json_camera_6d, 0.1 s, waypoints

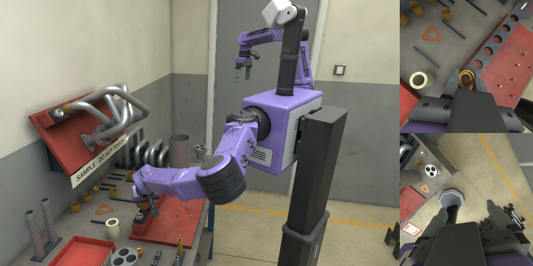R 245 -307 1515, -2 93 36, 66 -26 71, 94. L -212 264 1010, -21 56 80, 94 -9 32, 34. Base. Camera 1523, 2 -93 -36
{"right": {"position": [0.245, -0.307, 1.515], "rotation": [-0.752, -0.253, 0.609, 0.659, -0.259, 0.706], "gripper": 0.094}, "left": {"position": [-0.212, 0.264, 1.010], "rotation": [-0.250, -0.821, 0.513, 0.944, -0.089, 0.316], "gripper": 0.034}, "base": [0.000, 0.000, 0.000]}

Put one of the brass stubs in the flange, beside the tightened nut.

{"right": {"position": [0.245, -0.307, 1.515], "rotation": [-0.752, -0.253, 0.609, 0.659, -0.259, 0.706], "gripper": 0.094}, "left": {"position": [-0.208, 0.273, 1.013], "rotation": [-0.250, -0.821, 0.514, 0.945, -0.090, 0.316], "gripper": 0.024}, "base": [0.000, 0.000, 0.000]}
